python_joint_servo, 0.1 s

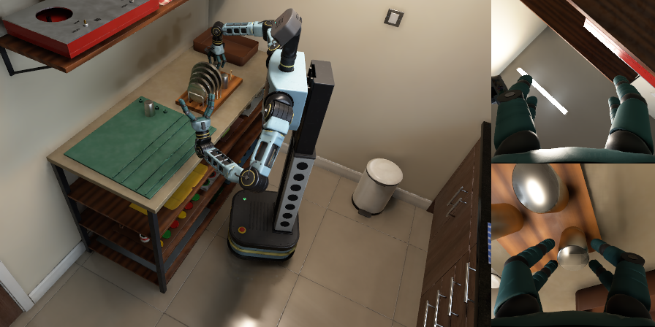R joints 56 87 -68 80 -90 78 -143, 405 -576 941, 0 0 -100, 72 -70 0, 50, tips 19 -33 131, 19 33 131, -19 33 131, -19 -33 131. L joints 16 51 -49 112 37 69 -71, 412 132 1190, 23 -45 86, 90 43 -2, 112, tips 19 66 131, 19 -66 131, -19 -66 131, -19 66 131. Torso joints 748. Base. Camera 216 1387 2128, -2 -70 -72, -99 -6 10
right.servo_j([0.983, 1.516, -1.179, 1.396, -1.570, 1.369, -2.493])
right.gripper.move(0.050)
right.move_thumb(0.019, -0.033, 0.131)
right.move_index(0.019, 0.033, 0.131)
right.move_middle(-0.019, 0.033, 0.131)
right.move_ring(-0.019, -0.033, 0.131)
left.servo_j([0.276, 0.893, -0.847, 1.948, 0.640, 1.197, -1.244])
left.gripper.move(0.112)
left.move_thumb(0.019, 0.066, 0.131)
left.move_index(0.019, -0.066, 0.131)
left.move_middle(-0.019, -0.066, 0.131)
left.move_ring(-0.019, 0.066, 0.131)
torso.move(0.748)
base.move(0.000, 0.000, 0.000)

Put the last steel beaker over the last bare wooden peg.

right.servo_j([1.046, 1.542, -1.112, 1.423, -1.578, 1.499, -2.489])
right.gripper.move(0.051)
